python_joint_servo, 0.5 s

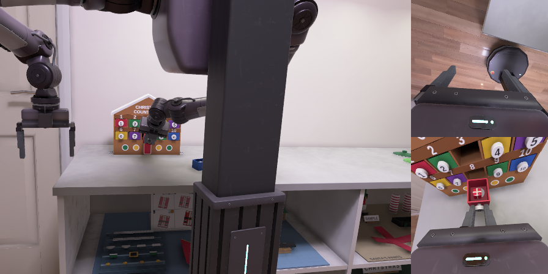R joints 35 10 -73 75 14 -61 -105, 589 37 88, 71 1 -70, -17 -97 -19, 20. L joints -52 74 28 124 -75 -22 110, 270 388 132, 0 0 -100, 0 -100 0, 110. Torso joints 828. Base. Camera -670 315 372, 90 -38 -20, -37 -93 6
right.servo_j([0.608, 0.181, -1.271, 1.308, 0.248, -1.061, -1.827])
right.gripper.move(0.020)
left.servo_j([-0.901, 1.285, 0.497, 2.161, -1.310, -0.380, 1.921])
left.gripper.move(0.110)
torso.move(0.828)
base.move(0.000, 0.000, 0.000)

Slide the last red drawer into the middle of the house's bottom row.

right.servo_j([0.683, 0.103, -1.315, 1.193, 0.215, -1.171, -1.874])
right.gripper.move(0.012)
left.servo_j([-0.902, 1.284, 0.498, 2.161, -1.310, -0.381, 1.921])
